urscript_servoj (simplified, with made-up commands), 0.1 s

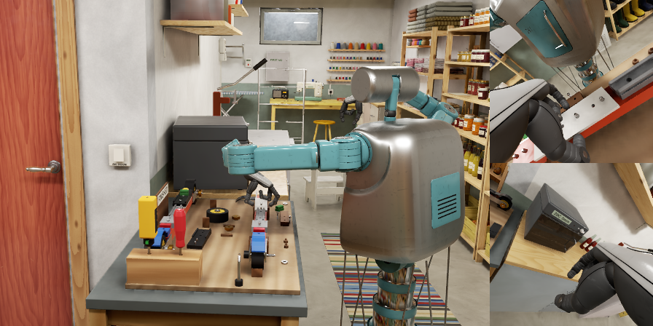R joints 123 76 -78 119 90 -78 31, 459 -308 1218, 17 5 -98, 95 26 18, 21, tips 15 22 125, 15 72 126, 6 44 74. L joints 91 50 -91 91 122 -92 -89, 411 243 957, -8 10 -99, 66 75 2, 33, tips 15 -13 109, 16 -80 110, 7 -44 67. Torso joints 302. Base. Camera -854 1476 1495, 72 -66 -21, -67 -74 1
right: servoj([2.1405, 1.3189, -1.3622, 2.0703, 1.5644, -1.3556, 0.5445])
right: rq_move(198)
right: set_thumb([0.015, 0.022, 0.125])
right: set_index([0.015, 0.072, 0.126])
right: set_middle([0.006, 0.044, 0.074])
left: servoj([1.5965, 0.8748, -1.5859, 1.5919, 2.1269, -1.5981, -1.5455])
left: rq_move(166)
left: set_thumb([0.015, -0.013, 0.109])
left: set_index([0.016, -0.080, 0.110])
left: set_middle([0.007, -0.044, 0.067])
set_torso([0.302])
set_base([0.000, 0.000, 0.0000])

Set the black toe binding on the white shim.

right: set_thumb([0.016, 0.021, 0.125])
left: servoj([1.5999, 0.8756, -1.5838, 1.5934, 2.1290, -1.6014, -1.5424])
left: rq_move(165)
left: set_index([0.016, -0.080, 0.111])
left: set_middle([0.007, -0.044, 0.072])
